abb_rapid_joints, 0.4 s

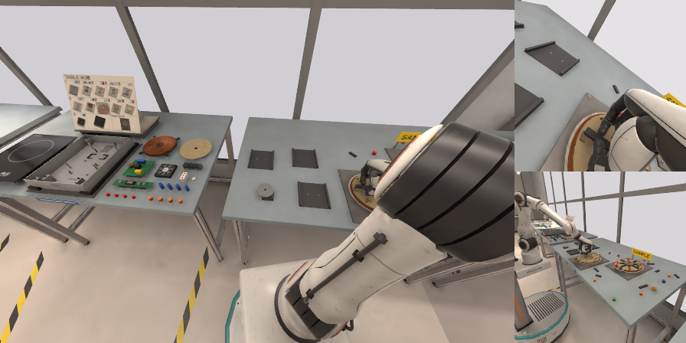R joints 59 3 122 36 40 -87, 407 -379 38, 0 0 -100, 96 -29 0, 1, tips 25 50 155, 26 81 156, 9 64 89, -15 61 79, -31 59 72. Torso joints 424. Base. Head -8 47. Camera 19 144 631, 68 -9 -73, -14 -99 0
MoveAbsJ [59.4,3.5,121.9,35.7,39.9,-86.8], vmax, fine, tool0;
g_MoveTo 0.6;
Set_thumb [25.3,50.4,154.9];
Set_index [26.1,80.6,156.3];
Set_middle [9.2,63.9,89.3];
Set_ring [-14.6,60.7,79.5];
Set_little [-31.0,59.2,72.5];
Set_torso [424.2];
Set_base [0.0,0.0,0.0];
Set_head [-8.0,46.9];

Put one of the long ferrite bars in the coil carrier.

MoveAbsJ [58.8,3.3,122.8,36.6,38.9,-86.9], vmax, fine, tool0;
g_MoveTo 0.0;
Set_thumb [26.3,61.2,150.2];
Set_index [28.0,70.0,150.9];
Set_middle [9.2,64.0,89.2];
Set_ring [-14.2,60.5,79.4];
Set_little [-30.3,59.1,72.6];
Set_head [-7.9,47.0];
